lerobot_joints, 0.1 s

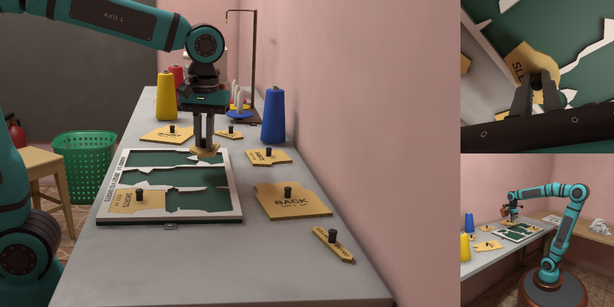R joints -6 -16 122 -1 74 -69, 480 39 90, 0 -1 -100, -97 25 0, 14. Camera 516 -1068 430, 2 95 -32, 100 -2 2
{"j1.pos": -5.7, "j2.pos": -15.8, "j3.pos": 122.1, "j4.pos": -0.7, "j5.pos": 73.8, "j6.pos": -69.4, "grip.pos": 13}

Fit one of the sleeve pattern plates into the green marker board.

{"j1.pos": -15.0, "j2.pos": -13.2, "j3.pos": 121.4, "j4.pos": -0.2, "j5.pos": 71.9, "j6.pos": -68.7, "grip.pos": 0}
